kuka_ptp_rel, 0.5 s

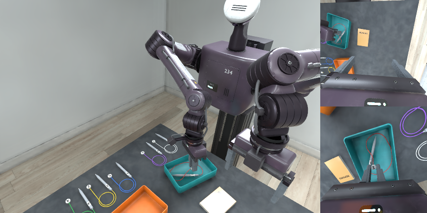R joints 116 -6 -117 93 -51 21 35, 412 121 44, 2 12 -99, -37 -92 -12, 14. L joints 153 41 -146 93 -83 42 121, 483 342 251, 0 0 -100, 0 100 0, 110. Torso joints 677. Camera 849 425 658, -55 -64 -54, -76 65 1

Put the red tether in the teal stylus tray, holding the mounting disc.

R: PTP_REL {A1 0.55, A2 -0.20, A3 -0.45, A4 2.67, A5 0.69, A6 -0.92, A7 2.18}
R: GRIP(0.4)
L: PTP_REL {A1 -0.09, A2 0.01, A3 0.03, A4 0.02, A5 0.07, A6 -0.05, A7 0.08}
